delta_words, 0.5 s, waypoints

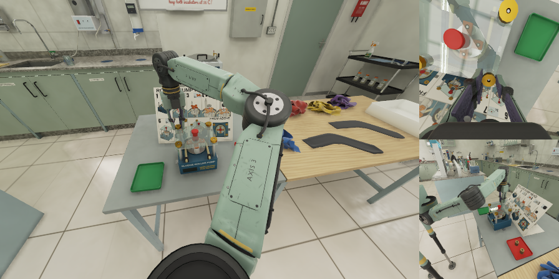R -143 351 517, 0 100 0, -91 0 -42, 25. Base. Camera 1311, 0 65 76, 100 0 0

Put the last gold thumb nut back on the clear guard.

R right 1 down 1 cw 70 close 7 B500500500
